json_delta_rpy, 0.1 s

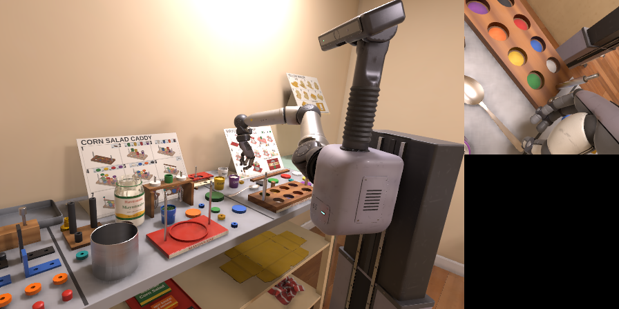R 177 -562 992, 21 -33 -92, -49 78 -39, 16, tips 13 25 104, 20 54 105, 5 53 105, -9 34 56. Base. Camera 498 565 1317, -22 -95 -23, -98 21 6

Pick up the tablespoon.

{"arm": {"position": {"x": -0.7, "y": -0.4, "z": -17.2}, "rotation": {"roll": 0.0, "pitch": 0.0, "yaw": -0.3}}}
